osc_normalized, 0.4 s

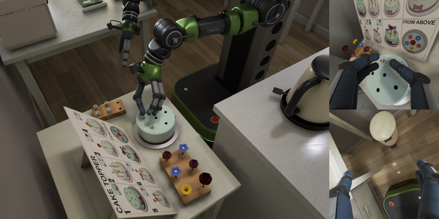R 512 -112 28, 36 13 -92, -36 -89 -27, 126, tips 0 -75 146, 12 74 147, -12 74 147. L 605 261 114, 47 66 -58, 43 -75 -51, 20, tips 0 20 145, 12 -18 146, -12 -18 147. Base. Camera 830 725 730, -34 -55 -77, -85 53 0

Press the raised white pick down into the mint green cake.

[0.000, 0.000, 0.000, 0.000, 0.000, 0.000, -1.00, 0.000, 0.000, 0.000, 0.000, 0.000, 0.000, 0.000, 0.000, 0.000, -0.003, -0.001, -0.095, 0.000, 0.000, 0.000, 0.61, 0.000, 0.000, 0.000, 0.000, 0.000, 0.000, 0.000, 0.000, 0.000, 0.000, 0.000, 0.000]
